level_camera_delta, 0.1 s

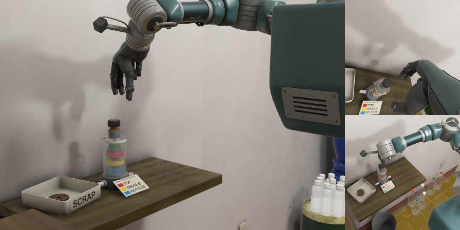R -123 156 1128, -3 100 4, -43 -5 90, 59, tips 14 10 124, 24 84 125, 6 84 126, -10 41 66, -22 40 59. Base. Camera 412, 0 19 98, 100 0 0

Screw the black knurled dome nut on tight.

R535488468499500499501t500499500i500500500m500500500r500500500l501499501 B500500500
